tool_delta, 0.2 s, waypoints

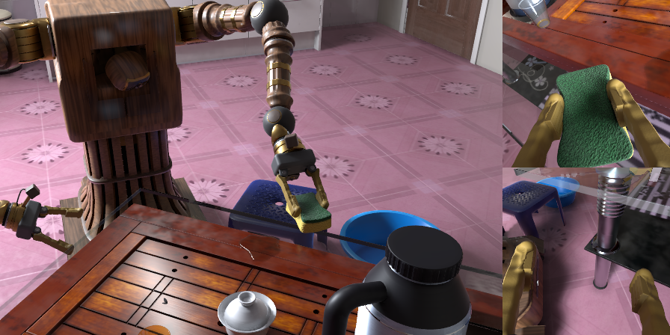R -436 778 1090, 91 40 13, 3 25 -97, 100. L 118 608 937, 27 53 -81, -95 0 -32, 44. Camera 1188, 0 48 88, 100 0 0

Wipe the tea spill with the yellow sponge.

R500500500500500500500 L532546521495499504498
